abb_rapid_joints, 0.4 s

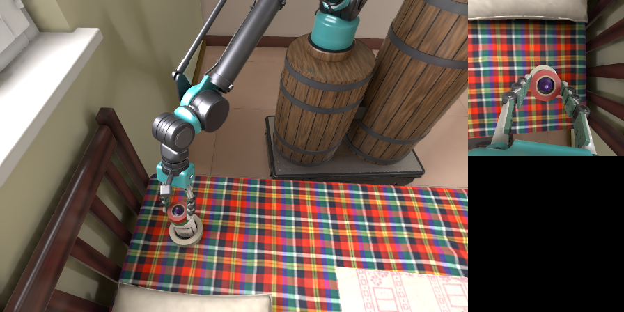R joints -49 63 122 7 73 157, 788 663 164, 10 31 -95, 94 -33 0, 61. Camera 623 991 851, 0 -60 -80, -100 2 -2
MoveAbsJ [-48.6,63.4,122.3,7.5,72.5,156.9], vmax, fine, tool0;
g_MoveTo 60.7;

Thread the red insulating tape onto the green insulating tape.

MoveAbsJ [-48.6,63.4,122.4,7.5,72.6,156.9], vmax, fine, tool0;
g_MoveTo 77.8;
